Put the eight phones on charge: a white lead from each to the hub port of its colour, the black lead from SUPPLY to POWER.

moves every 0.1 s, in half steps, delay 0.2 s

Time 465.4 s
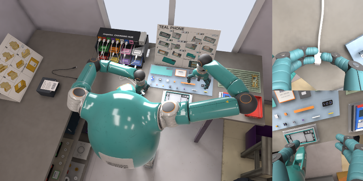C562 R570793406500600500592500462085t500449646i512550647m488550647e600722339 L482842419501600499577500564007t500514628i512493629m488487630e409775436

L499484502
L500476500t500488494i500510495m500510495
L500476500
L500484500
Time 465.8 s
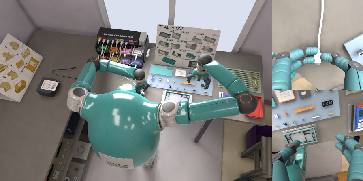C562 R570794406500600500592500462085t500449646i512550647m488550647e600722340 L482840419501600499577500564007t500514628i512493630m488487631e409775436

L500494500
hold
hold
L492486509500494500500
L482470519500484500500
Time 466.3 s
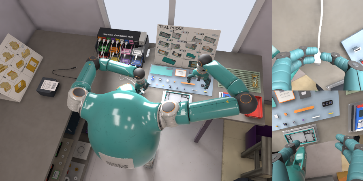C562 R570793406500600500592500462085t500449646i512550647m488550647e600722339 L482837419501600499577500564007t500514628i512493631m488487631e409773437

L470450531502468501500
L462434540501454503500
L457426549499442502500
L456428555498432503500
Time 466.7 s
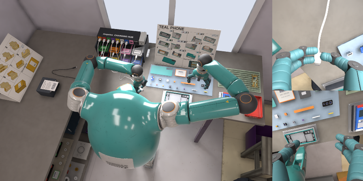C562 R570793406500600500592500462085t500449646i512550647m488550647e600722339 L478831423501600500568499573006t500514628i512493631m488487631e405770438

L459436561500428504500
L462444564500428504500
L464452565499428502500
L465456566499430502500
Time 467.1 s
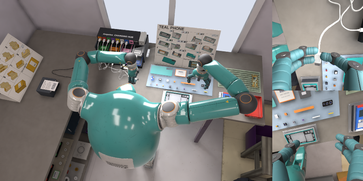C562 R570793406500600500592500462085t500449646i512550647m488550647e600722339 L469815435500600500525500597006t500514628i512493631m488487631e395762439

L467458567498430503500
L466460568500428504500
L469468572501428503500
L472478579499428502500
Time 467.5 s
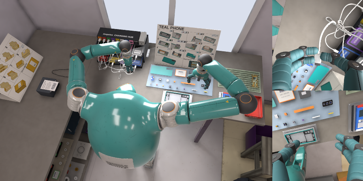C562 R570793406500600500592500462085t500449646i512550647m488550647e600722339 L461804449499600498471502596006t500514628i512493631m488487631e389756439

L487496588499428502500
L504512598499430502500
L517520601500434500500
L522522599500442500500
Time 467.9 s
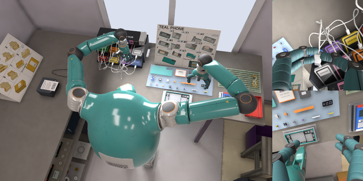C562 R570793406500600500592500462085t500449646i512550647m488550647e600722339 L456800466499600496425502566006t500514628i512493631m488487631e388752440

L521520589500458500500
L519516574502474501500
L514512555
L511508537
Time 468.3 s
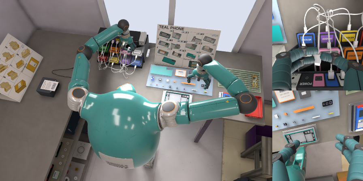C562 R570793406500600500592500462085t500449646i512550647m488550647e600722340 L459804488502600494404503528006t500514628i512493631m488487631e403752442

L506504517
L501502505
hold
hold
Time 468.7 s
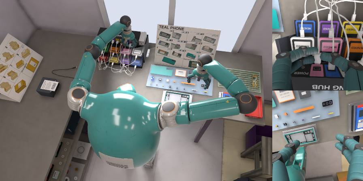C562 R570793406500600500592500462085t500449646i512550647m488550647e600722339 L462805496502600495403503524006t500514628i512493631m488487631e413751441

L499498483
L493492461
L485486435500508500500
L481484414500520500500
